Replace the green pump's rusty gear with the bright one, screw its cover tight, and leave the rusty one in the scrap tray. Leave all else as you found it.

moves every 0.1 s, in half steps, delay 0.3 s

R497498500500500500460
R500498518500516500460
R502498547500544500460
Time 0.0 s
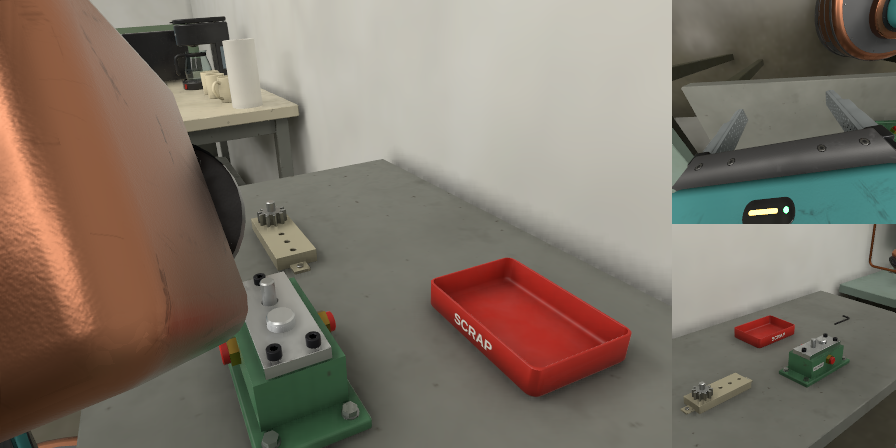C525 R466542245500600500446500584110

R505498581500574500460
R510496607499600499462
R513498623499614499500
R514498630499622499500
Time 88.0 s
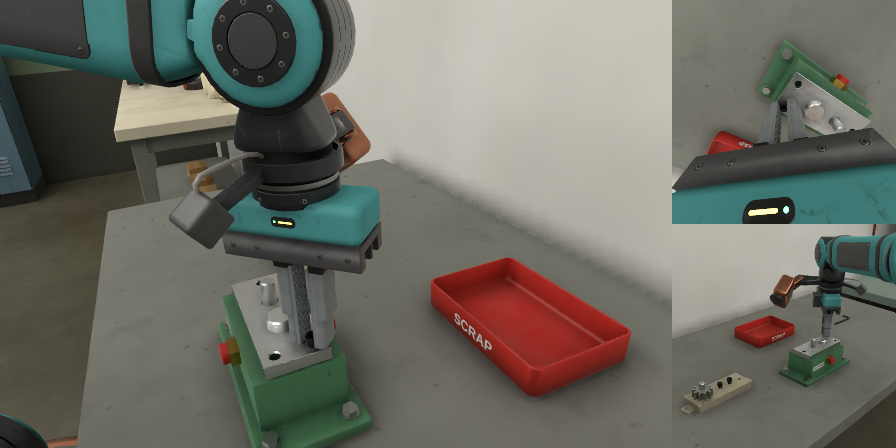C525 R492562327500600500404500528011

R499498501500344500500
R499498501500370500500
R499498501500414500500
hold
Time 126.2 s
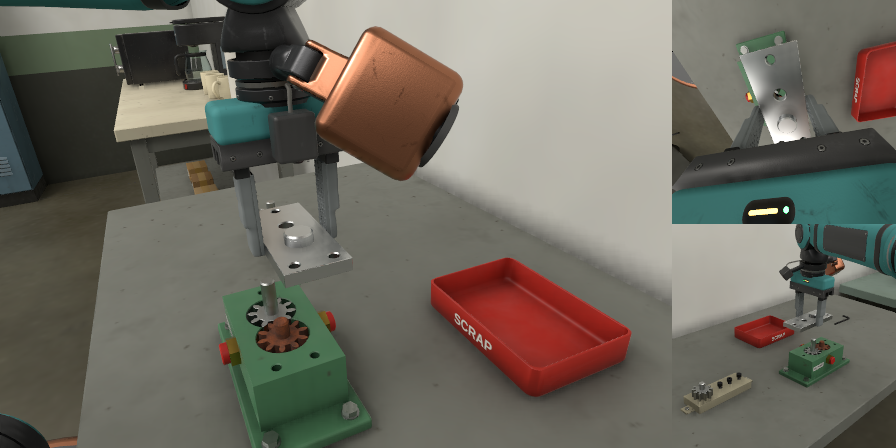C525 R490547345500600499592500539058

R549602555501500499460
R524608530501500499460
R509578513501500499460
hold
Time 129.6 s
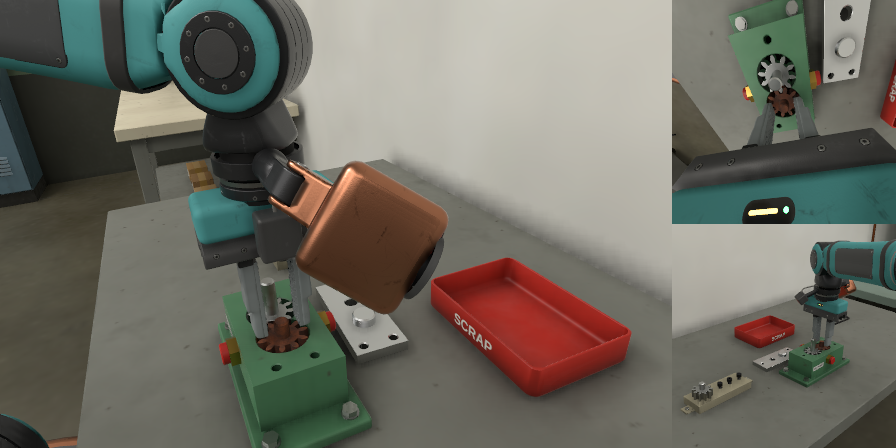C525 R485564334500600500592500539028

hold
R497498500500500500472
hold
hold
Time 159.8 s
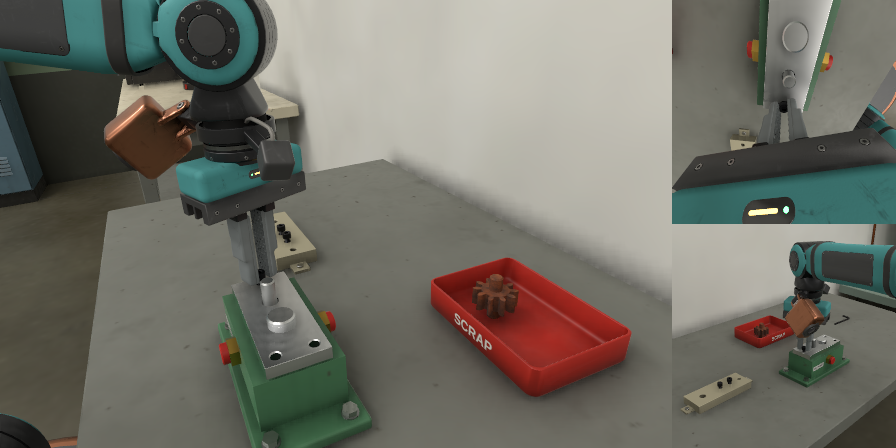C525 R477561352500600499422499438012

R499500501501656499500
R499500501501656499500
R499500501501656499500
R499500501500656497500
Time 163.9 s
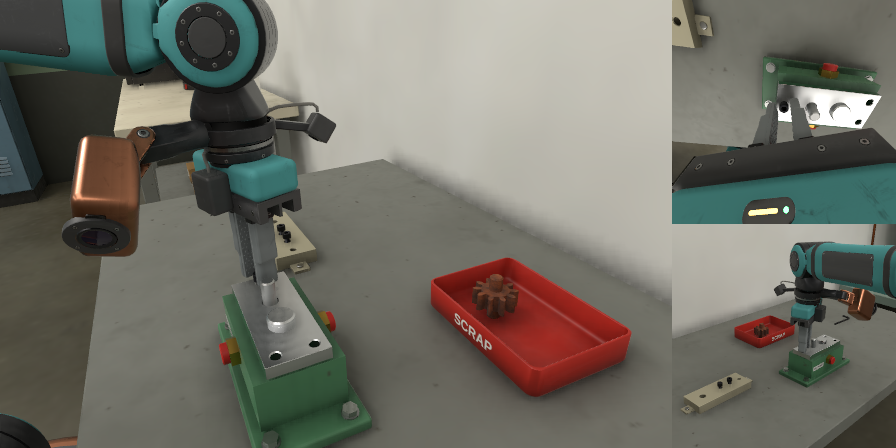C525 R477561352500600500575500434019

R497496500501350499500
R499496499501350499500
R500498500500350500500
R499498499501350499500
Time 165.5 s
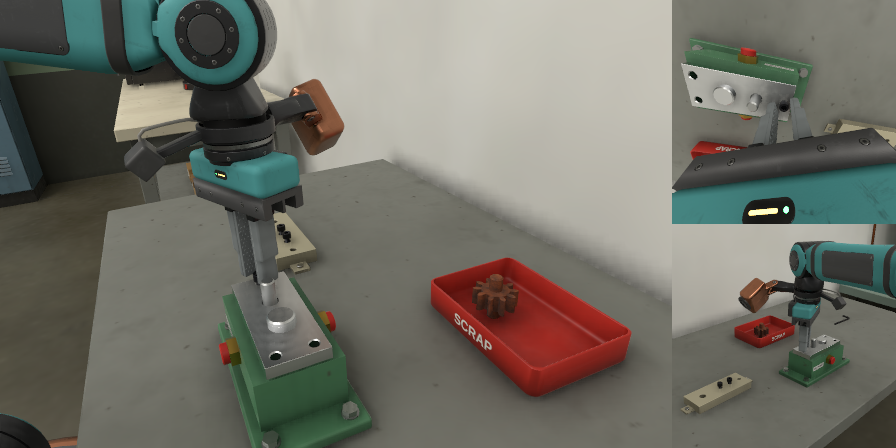C525 R477561352500600499420500560019

R499498499500350500500
R499498499500358500500
R497498500500396500500
hold
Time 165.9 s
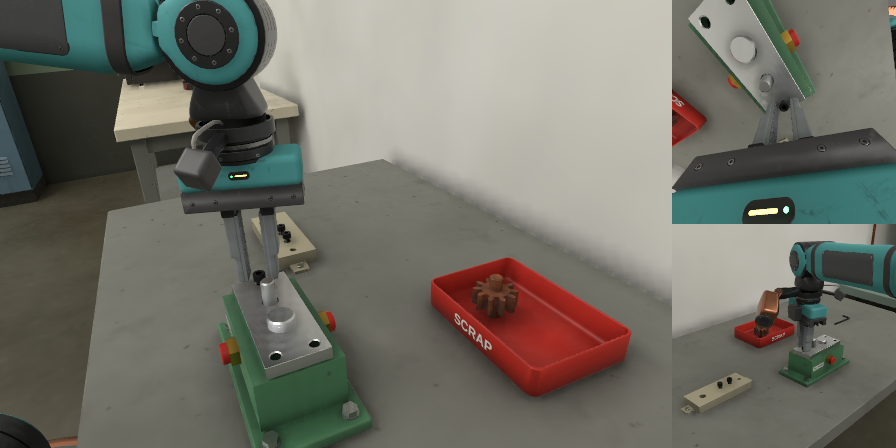C525 R477561352500600500401500484019

R497498500500474500500
R499498499500490500481
hold
R499498499500500500500
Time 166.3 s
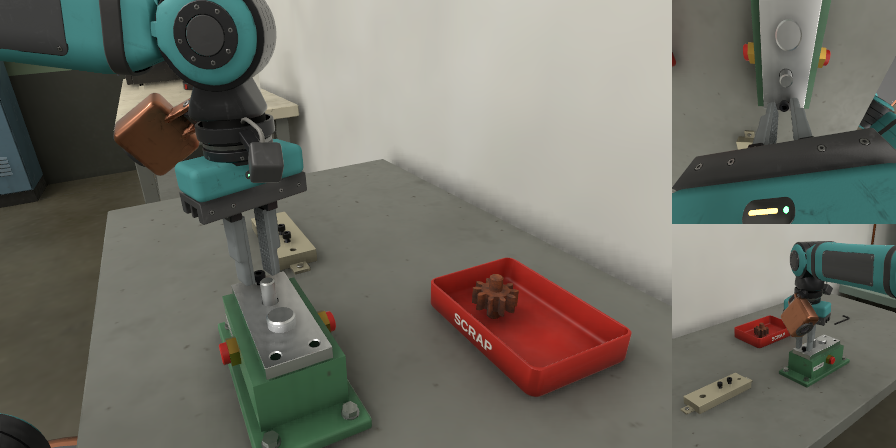C525 R477561352500600500424500435019

hold
R500498500500508500500
R500498500500546500500
R500498500500588500500
R500498500500624500500
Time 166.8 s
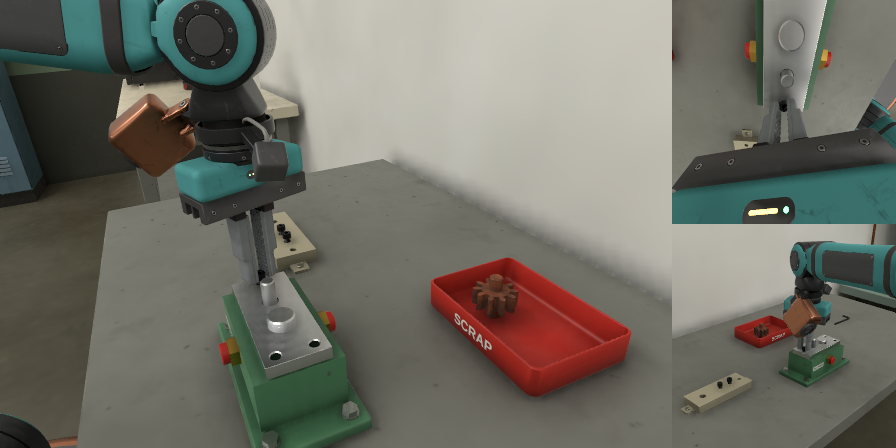C525 R477561352500600500425500434011

R499498499500640500500
R499498499500648500500
R497498500500650500500
R497498500499650499500
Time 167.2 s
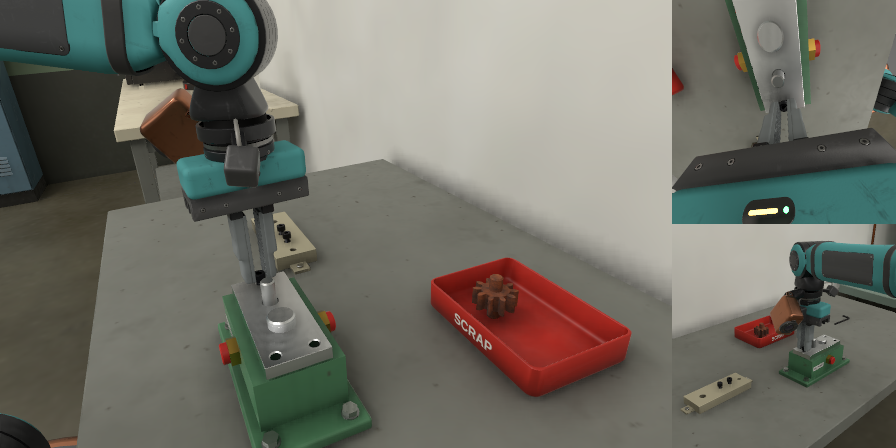C525 R477561352499600500407499464011

R497498500499648499500
R497498500499648499500
R497498500499650499500
R497498500499650499500
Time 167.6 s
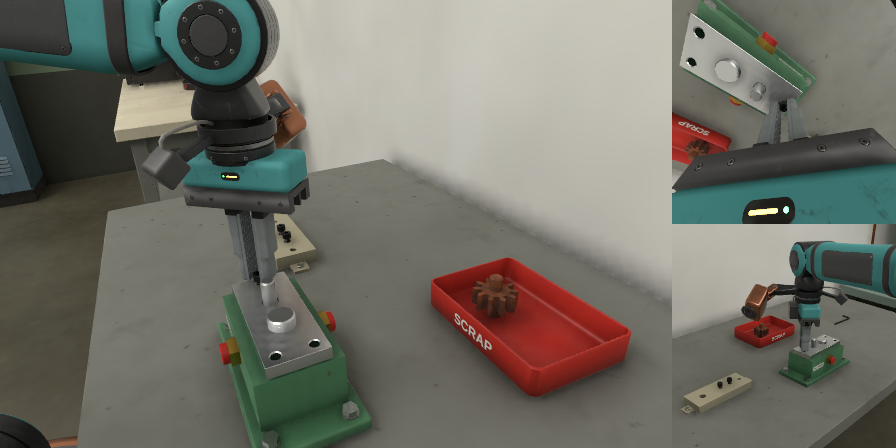C525 R477561352499600500409499541011

R497498500499650499500
R497498500499650499500
R497498500499650499500
R497498500499650499500
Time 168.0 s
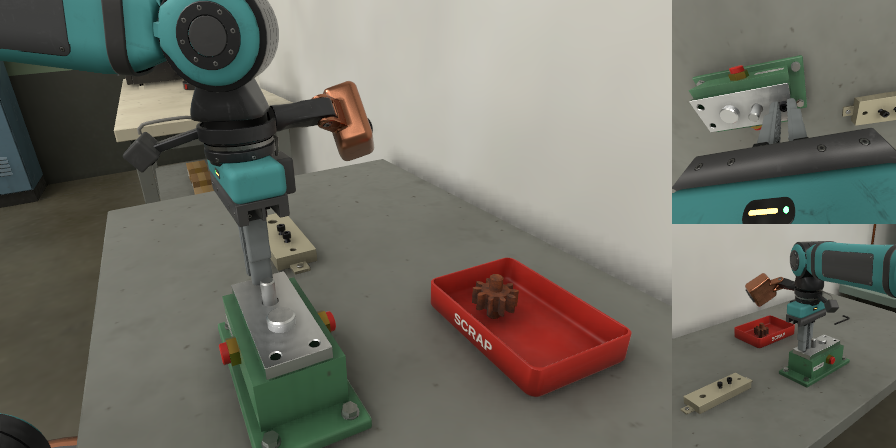C525 R477561352499600500466499594011

R499498501500648500500
R499498501499648501500
R499498501499650501500
R499498501499650501500
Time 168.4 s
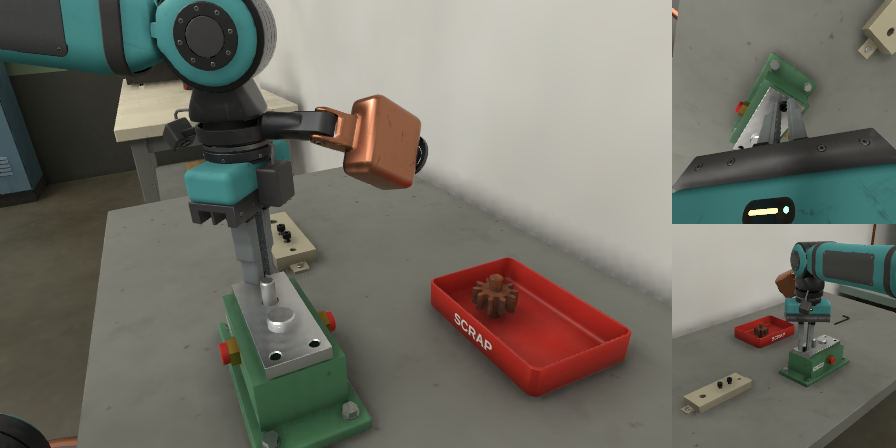C525 R477561352500600501545499589011

R499498501500650500500
R499498501500650500500
R499498501500650500500
R499498501500650500500
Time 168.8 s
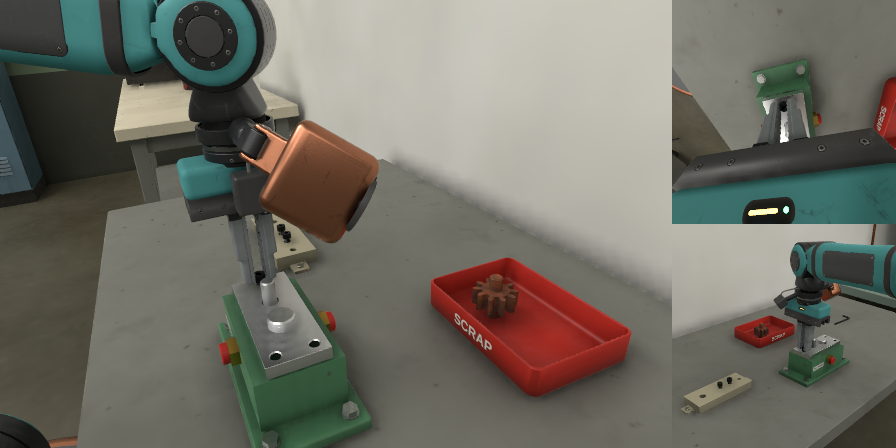C525 R477561352500600500595500530011

R499498501500648500500
R499498501500648500500
R499498501500642500500
R499498501500606500500
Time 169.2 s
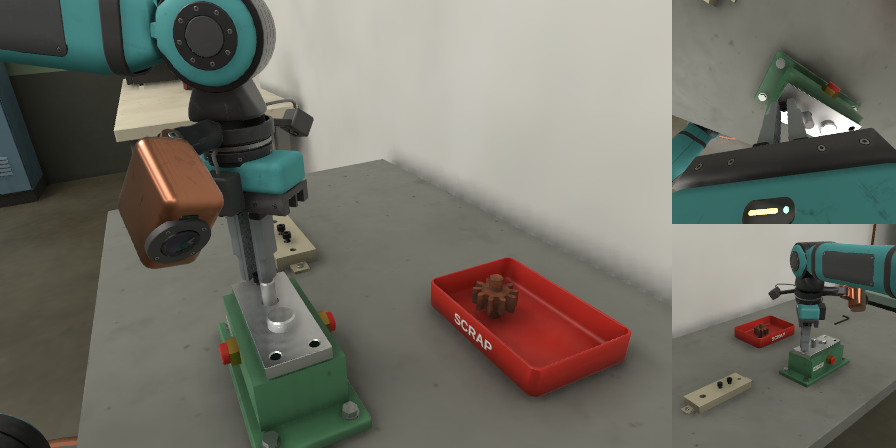C525 R477561352500600500587500451011

hold
hold
hold
hold
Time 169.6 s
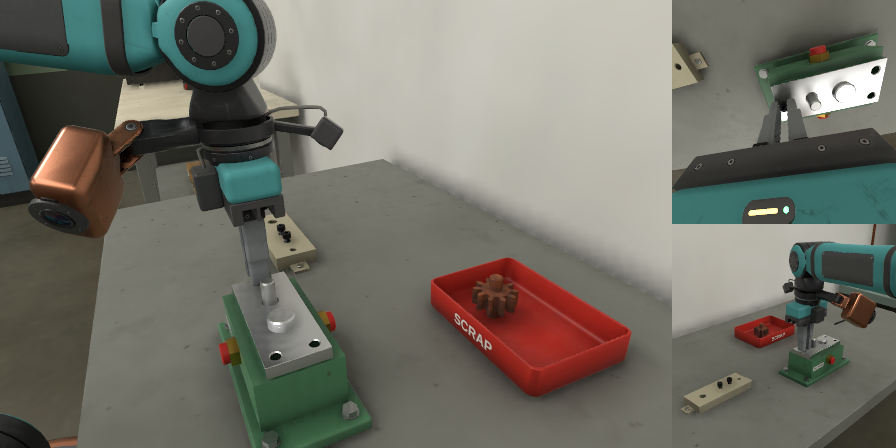C525 R477561352500600499531499405011

hold
R500496500501500499510
R500496500501500499508
hold
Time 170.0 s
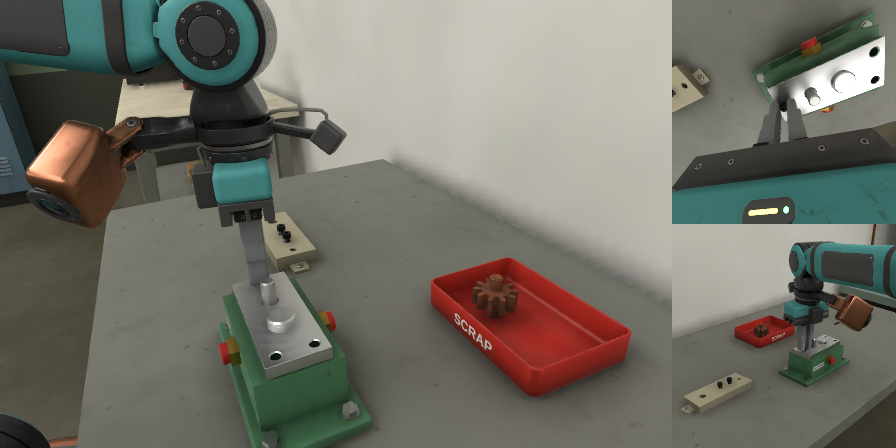C525 R477561352500600499520499402011

R497498500
R497498500500492500500
R497498500500454500500
R497498500500412500500
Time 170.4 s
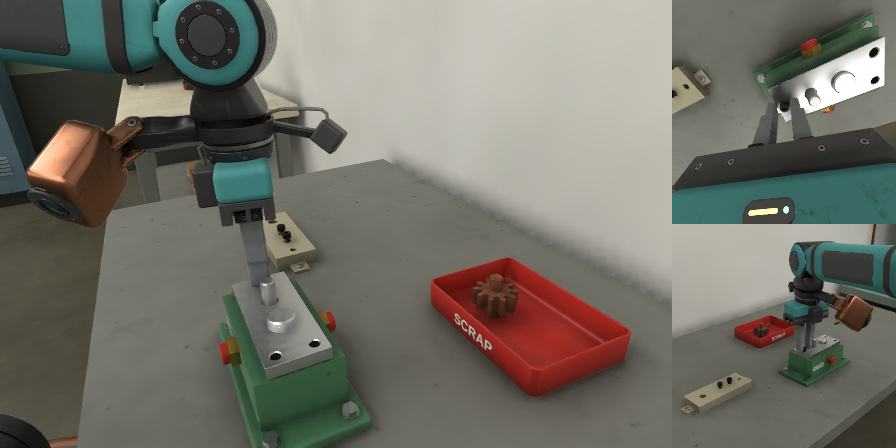C525 R477561352500600500520500402019

R497498500500376500500
R497498500500360500500
R499498499500354500500
R499498499500352500500
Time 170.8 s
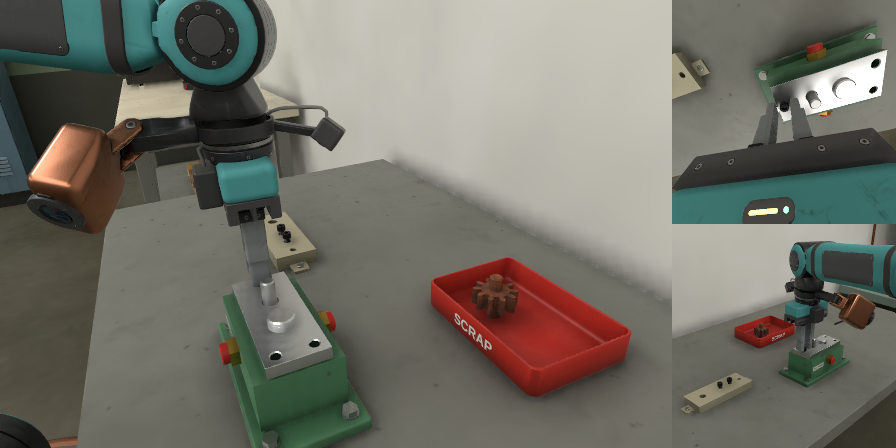C525 R477561352500600500537500407019

R499498499500350500500
R497498500499350499500
R497498500500350497500
R497498500501350499500
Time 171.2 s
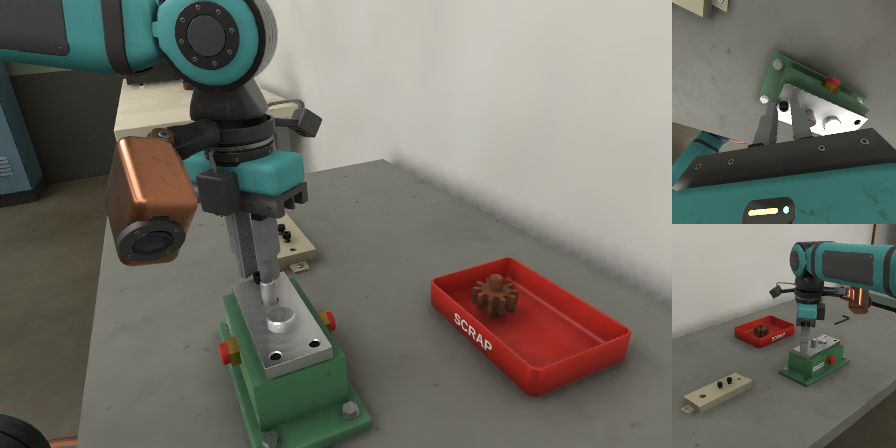C525 R477561352500600500591500458019

R497498500501350499500
R499498501500350500500
R497498500501350499500
R497498500501350499500
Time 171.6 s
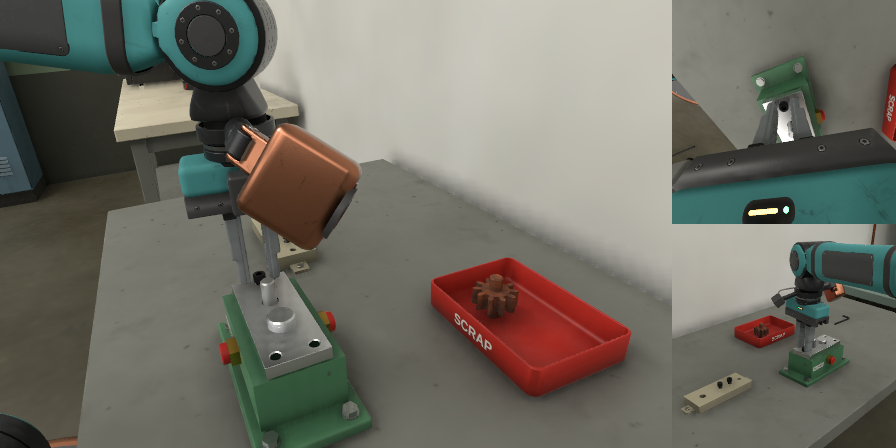C525 R477561352500600500593500537019

R499498499501350499500
R499498499501350499500
R499498499500350500500
R497498500500352500500
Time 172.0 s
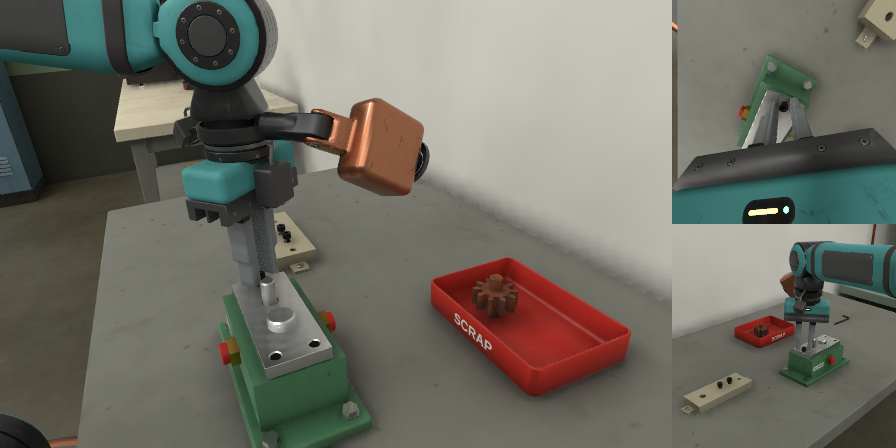C525 R477561352500600500537500593019

R497498500500352500500
R497498500500352500500
R499498499501350501500
R499498499501350501500
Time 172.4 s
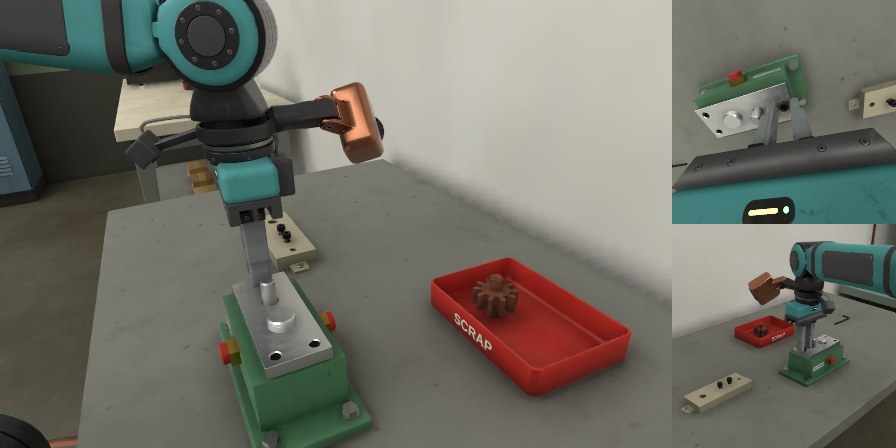C525 R477561352500600500459500591019

R500498500501350501500
R499498501500350500500
R497498500500350500500
R497498500500358500500
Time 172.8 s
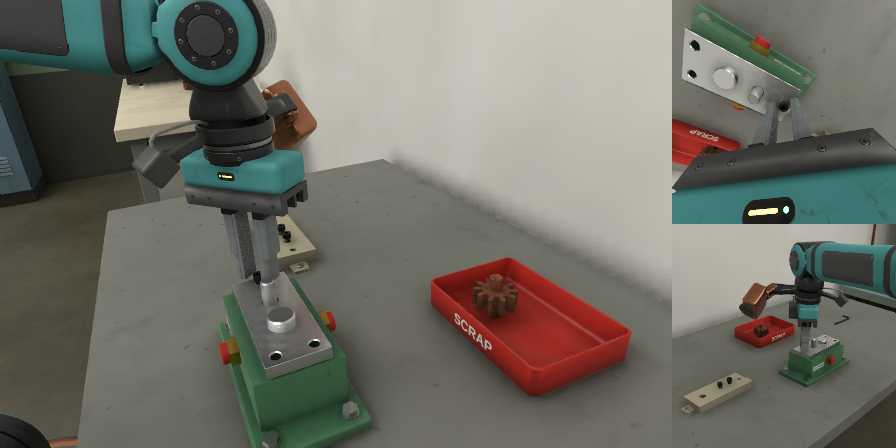C525 R477561352500600500406500534019

R499498499500396500500
R499498499500438500500
hold
R497498500499492501481
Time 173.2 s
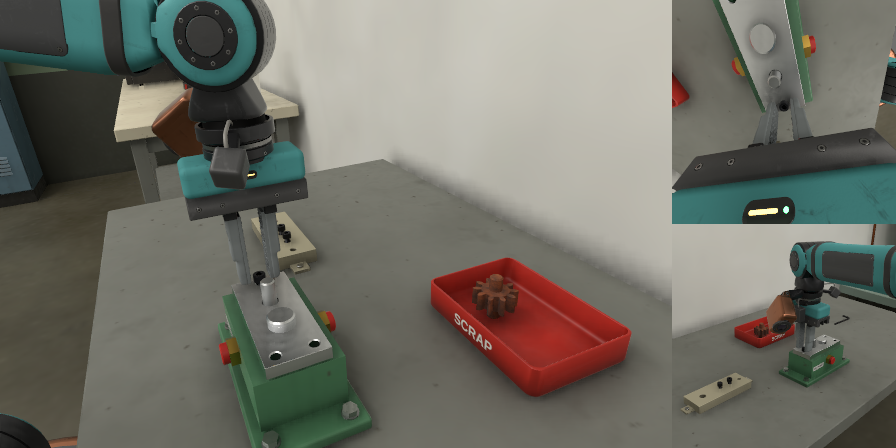C525 R477561352500600500410500456019

hold
hold
R499498501500500500500
R499498501500508500500
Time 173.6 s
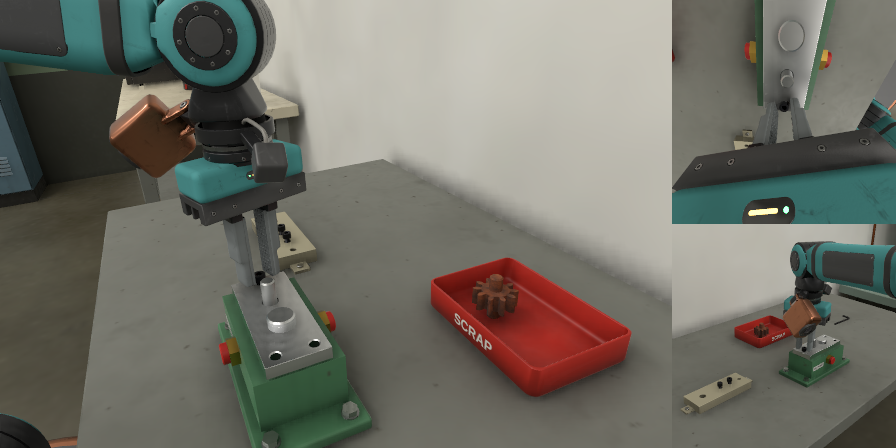C525 R477561352500600500425500434011

R499498501500544500500
R499498501500588500500
R499498501500622500500
R499498501501640499500
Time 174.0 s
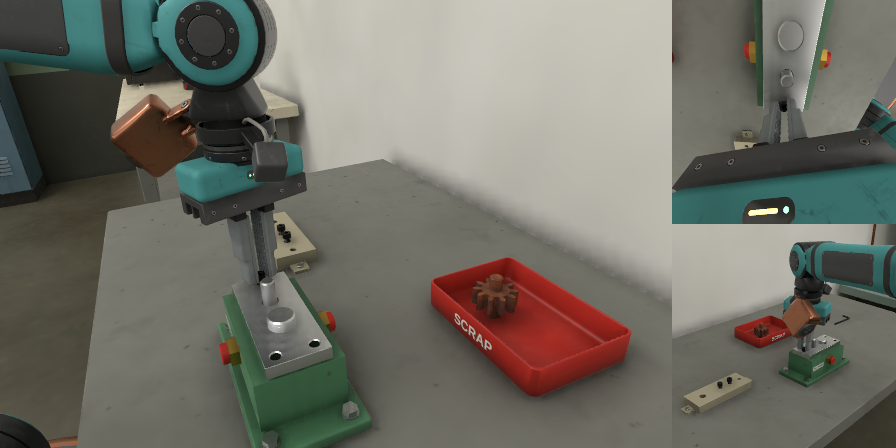C525 R477561352500600499424500435011

R499498501501648499500
R499498501501650499500
R499498501501652499500
R499498501500652497500
